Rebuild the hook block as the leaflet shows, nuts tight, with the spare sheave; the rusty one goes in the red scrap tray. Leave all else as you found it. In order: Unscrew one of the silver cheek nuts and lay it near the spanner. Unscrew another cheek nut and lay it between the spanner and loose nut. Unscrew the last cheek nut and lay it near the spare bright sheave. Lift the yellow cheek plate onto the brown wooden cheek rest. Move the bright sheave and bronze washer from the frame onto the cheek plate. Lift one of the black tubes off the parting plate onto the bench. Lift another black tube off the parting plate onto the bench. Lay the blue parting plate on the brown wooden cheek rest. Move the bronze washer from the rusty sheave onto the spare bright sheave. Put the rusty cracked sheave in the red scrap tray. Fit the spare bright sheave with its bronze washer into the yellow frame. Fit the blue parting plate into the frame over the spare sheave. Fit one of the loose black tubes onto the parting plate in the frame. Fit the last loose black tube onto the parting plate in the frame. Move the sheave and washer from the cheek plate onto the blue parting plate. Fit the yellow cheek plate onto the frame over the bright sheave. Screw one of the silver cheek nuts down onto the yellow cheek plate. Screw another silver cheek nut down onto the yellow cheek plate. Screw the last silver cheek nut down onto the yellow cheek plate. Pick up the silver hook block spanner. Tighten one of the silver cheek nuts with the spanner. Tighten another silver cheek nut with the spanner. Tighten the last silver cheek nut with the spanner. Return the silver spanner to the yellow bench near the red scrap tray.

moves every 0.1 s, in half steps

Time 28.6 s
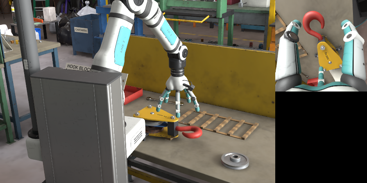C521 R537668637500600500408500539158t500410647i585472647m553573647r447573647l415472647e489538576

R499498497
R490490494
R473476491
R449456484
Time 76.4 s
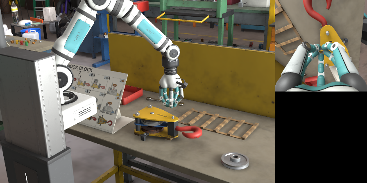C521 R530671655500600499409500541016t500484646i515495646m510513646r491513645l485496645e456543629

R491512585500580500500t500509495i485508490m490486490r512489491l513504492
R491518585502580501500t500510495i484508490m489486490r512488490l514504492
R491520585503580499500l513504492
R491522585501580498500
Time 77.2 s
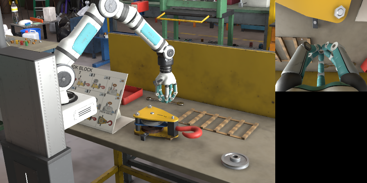C521 R527682693500600499503501600015t500485645i515495646m510513646r491513645l486496645e462554647

R492534584501578498500
R492534584503578499500i485508490m489485489r512489490
R491538581503576499500
R490544578500576500500
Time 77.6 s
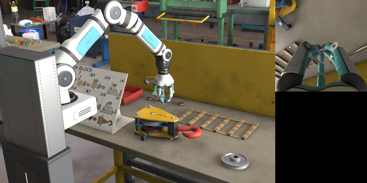C521 R525690712500600499557501582015t500485645i515495646m510513646r491512645l486496645e465563658

R492546568500566500500
R495548555503552499500
R497544533503532499500
R497542512501514498500
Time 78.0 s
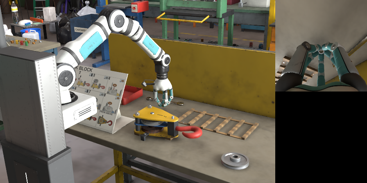C521 R524701722500600499581501559015t500485645i515495646m510513646r491512645l486496645e467573667

R499536502501504498500t500507496i486508491m490487490r510490492l510502494
R501528498t500505497i489507493m491489492r509493494l507501496
R501516498
hold
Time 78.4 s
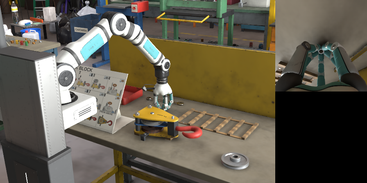C521 R525706722500600500581500558016t500484645i515496645m509513645r491513645l485495645e468577668

Rm492488492l507503496
Ri488507493r510492494l508503496
Ri488506493
Rt500503499i494503497m496494497r505496497l504501498
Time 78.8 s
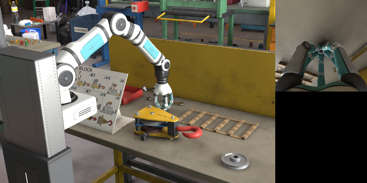C521 R525706722500600500581500558016t500484645i515495646m509513645r491513646l485495645e468577668

Rt500499500i500501500m499500500r500500499l500499500
Ri501500500m500501500r500501500
R499500497r500501500l499500500
Rt500499500i501500500m501501500r500501500
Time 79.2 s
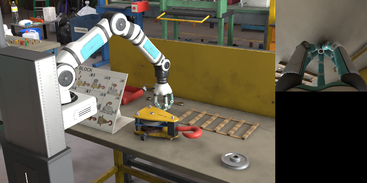C521 R525706722500600500581500558019t500483646i517495646m510515646r489514646l484495646e468577668

Rt500498500i502500500m501501500l498500500
Rt500495500i505499500m503504500r498504500l496498500
hold
Ri505499500m503504500r498504500l498499500
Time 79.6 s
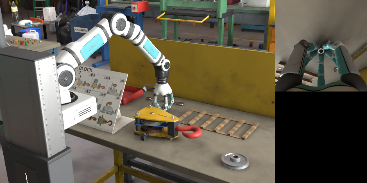C521 R525706722500600500581500558026t500479645i520494645m512517645r488517646l480493645e468577668

Rt500498500i504499500m502503500r499502500
hold
Ri500499500m500501500r500499500
Ri499500500m499499500
Rt500501500i498500500
Rt500500501i499500500m500499500
R499486497
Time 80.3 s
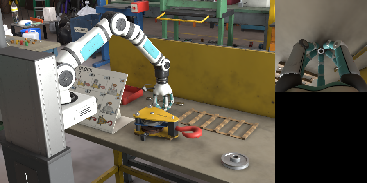C521 R525706722500600500581500558027t500478645i521494645m512518645r488517645l480493645e468577668

R499468497500502500500t500498501i501499501m501501501r499501501l498500501
R496454491500516500500t500497501i502499501m502502501r498503501l497499501
R492450481500534500500i503499501r498503501l496499501
R488448469500554500500
